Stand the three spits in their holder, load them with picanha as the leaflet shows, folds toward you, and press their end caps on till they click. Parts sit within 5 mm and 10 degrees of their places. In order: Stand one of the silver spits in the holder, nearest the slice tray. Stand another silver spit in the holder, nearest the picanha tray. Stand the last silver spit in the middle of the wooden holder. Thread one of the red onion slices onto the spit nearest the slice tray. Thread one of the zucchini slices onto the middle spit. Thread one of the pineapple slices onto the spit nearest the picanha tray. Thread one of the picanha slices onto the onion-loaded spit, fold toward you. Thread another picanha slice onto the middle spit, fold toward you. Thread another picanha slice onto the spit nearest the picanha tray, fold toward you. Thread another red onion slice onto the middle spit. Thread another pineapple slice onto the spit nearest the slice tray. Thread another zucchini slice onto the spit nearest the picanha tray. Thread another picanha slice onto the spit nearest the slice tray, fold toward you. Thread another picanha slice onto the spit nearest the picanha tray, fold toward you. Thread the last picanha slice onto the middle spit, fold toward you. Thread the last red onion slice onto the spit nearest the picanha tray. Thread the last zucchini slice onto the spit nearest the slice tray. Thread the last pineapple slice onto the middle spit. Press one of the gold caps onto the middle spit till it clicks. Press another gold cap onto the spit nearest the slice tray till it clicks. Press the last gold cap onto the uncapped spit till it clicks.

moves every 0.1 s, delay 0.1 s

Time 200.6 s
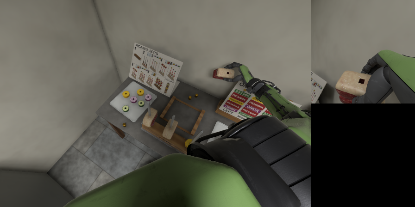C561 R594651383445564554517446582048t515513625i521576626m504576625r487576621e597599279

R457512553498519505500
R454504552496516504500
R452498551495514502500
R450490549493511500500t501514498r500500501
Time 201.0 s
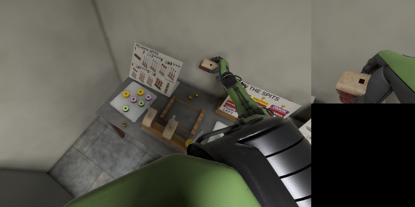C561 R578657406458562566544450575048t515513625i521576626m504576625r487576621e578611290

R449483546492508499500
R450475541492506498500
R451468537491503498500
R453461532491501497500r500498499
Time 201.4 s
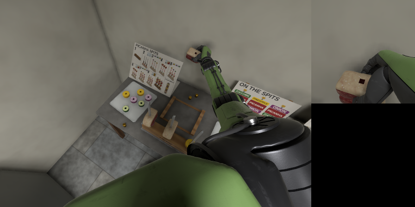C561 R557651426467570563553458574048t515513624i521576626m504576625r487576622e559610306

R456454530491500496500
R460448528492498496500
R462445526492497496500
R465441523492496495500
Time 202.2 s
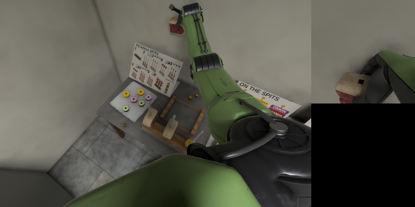C561 R527608443475587543546472584047t515511624i521574625m503573626r487574621e537585329

R486431500494495498500
R488431494495495498500
R490430490496495499500
R493431486497495499500
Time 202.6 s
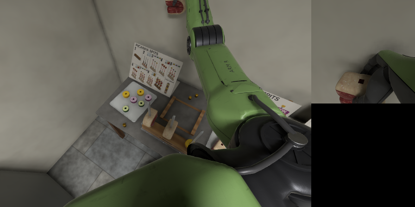C561 R521580443475591533539478590048t515512624i521575625m504575625r487575621e531565334

R495432484497495500500
R497433481498496500500t502514499i500492499m500496499r500498500
R497434478498496500500
R497437475498496501500
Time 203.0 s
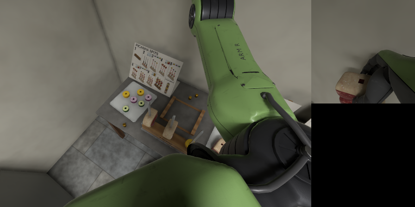C561 R519551436473592528532481593048t515512624i521575625m504575625r487575621e530547335

R498436473499496501500
R499438470499496501500
R500439468500496501500
R501441466500496501500
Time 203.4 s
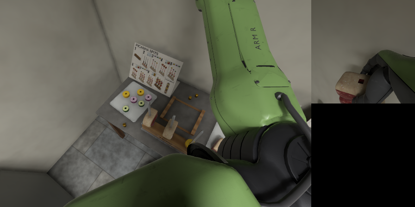C561 R518524425470592524526484595048t515512625i521575626m504575625r487575621e529531333

R501442465501496502500
R501442463502496502500
R501444461502496502500
R501445459503496502500
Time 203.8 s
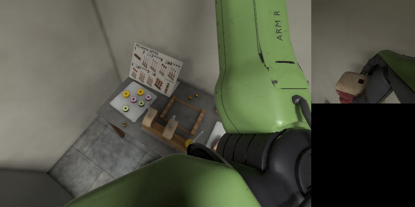C561 R518499410466591524521483596048t515512625i521575626m504575625r487574621e530516328

R501446458503496502500
R502448456504496501500
R503449455505496501500
R503450454506496501500
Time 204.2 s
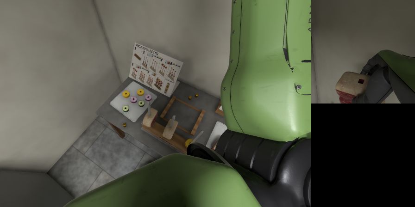C561 R519476393462589526515478596048t515512625i521575626m504575625r487574621e531502320

R503451452507496501500
R503453451508497500500
R503454450510496500500
R503454449511496499500
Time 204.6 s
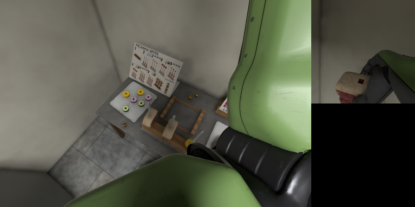C561 R520455373459585533510468594048t515512625i521575626m504575625r487574621e532491311

R503456447512496498500
R503458446513496497500
R503459445514496496500
R504461444516496495500
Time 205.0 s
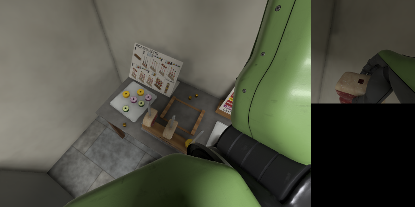C561 R522436351459579546503451587048t516512625i521575626m504575625r487574621e532482300

R503462442518497494500
R503464442519497493500
R503466441520498492500
R503468440521498491500
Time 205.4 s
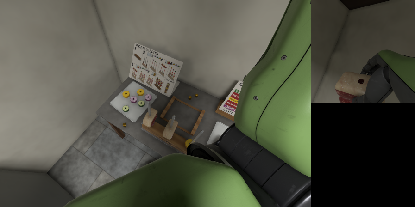C561 R524420327463568563494430571048t516512625i521575626m504574625r487574621e532475289

R503470441521499490500
R503475450519500492500
R502481462515501494500
R500490480509501496500t499515498m500498500r501499500
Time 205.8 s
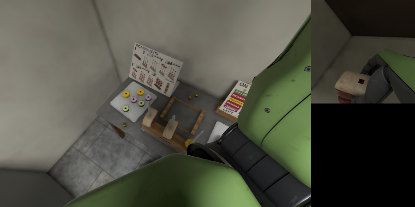C561 R526407304470550581482414547048t517512625i521575626m504574625r487574621e532470277

hold
R499499503500500500500
R499499502
hold
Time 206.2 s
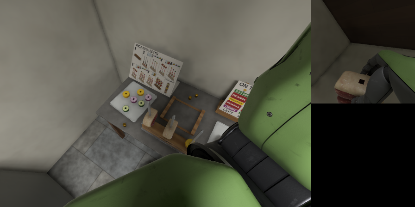C561 R526404299472545585480411540048t516511624i521574626m503574626r488574621e532469275

R499504496e500505500
R499513497e500513500
R499520500e500520501
R500522502e500522501
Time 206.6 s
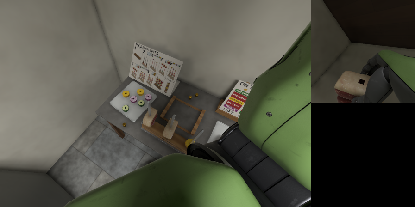C561 R526404298472545585480411541048t516511624i521574626m503574626r488574621e531469275

R500520501e501521498
R500514499e501515497
Re500507498
hold
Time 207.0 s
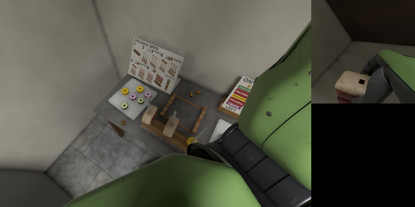C561 R526404299472545585480411541048t516511624i521574626m503574626r488574621e531469274

hold
hold
hold
B500500501
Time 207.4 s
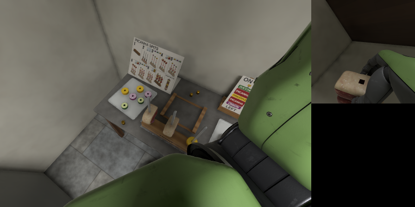C561 R526404299472545585480411540048t516511624i521574626m503574626r488574621e532469275

B500500507
B500500519
B500500532
R497499500 B500500544
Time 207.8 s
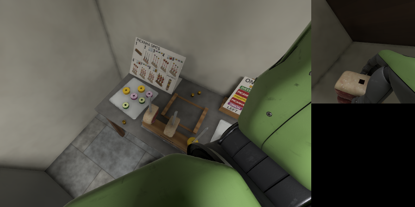C561 R526404299472545585480411541048t516511624i521574626m503574626r488574621e531469275

B500500554
B500500562
B500500568
B500500573
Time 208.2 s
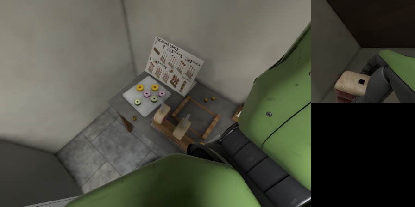C561 R526404299472545585480411541048t516511624i521574626m503574626r488574621e531469275

R499499498 B500500576
B500500577
B500500575
B500500571
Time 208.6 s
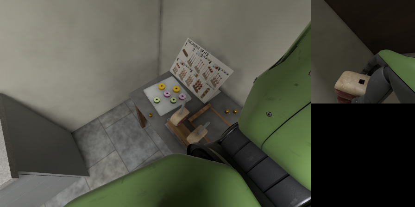C561 R526404299472545585480411541048t516511624i521574626m503574626r488574621e531469275

B500500565
B500500557
B500500548
B500500537
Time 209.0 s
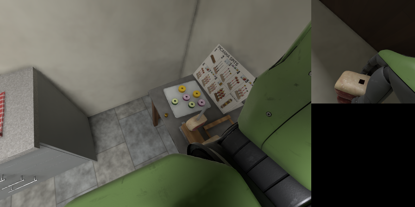C561 R526404299472545585480411541048t516511624i521574626m503574626r488574621e531469275

B500500526
R501499499 B500500513
R502499498t498515498i500494498r499499500 B502500503
R502499498 B508500499
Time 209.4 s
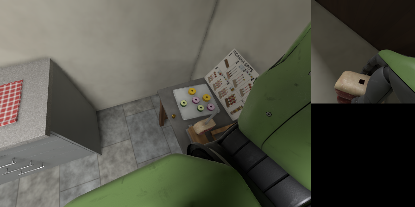C561 R526404299472545585480411541048t516511624i521574626m503574626r488574621e532469275

B516500499
B524500499
B532500500
B539500500
